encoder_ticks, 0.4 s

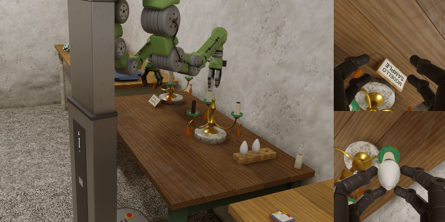R joints -22 24 37 54 114 155 98, 568 -3 254, 0 0 -100, 79 61 0, 34, tips 18 -25 146, 18 25 146, -18 15 143, -18 -14 143. L joints 30 -4 41 74 59 -146 -28, 440 408 160, 0 0 -100, -55 83 0, 63, tips 19 40 147, 18 -39 146, -18 -40 147, -18 40 146. Torso joints 785. Base. Camera -631 -1264 722, 55 76 -34, 82 -57 5
1802,2319,2470,2667,3350,3807,3166,34,18,-25,146,18,25,146,-18,15,143,-18,-14,143,2393,2005,2517,2892,2716,387,1729,63,19,40,147,18,-39,146,-18,-40,147,-18,40,146,785,0,0,2048

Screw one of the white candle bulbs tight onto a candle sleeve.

1788,2326,2533,2559,3426,3709,2664,42,18,-29,146,18,29,146,-18,28,146,-18,-27,146,2393,2004,2517,2893,2716,386,1729,64,19,39,146,18,-40,146,-18,-40,147,-18,39,147,785,0,0,2048
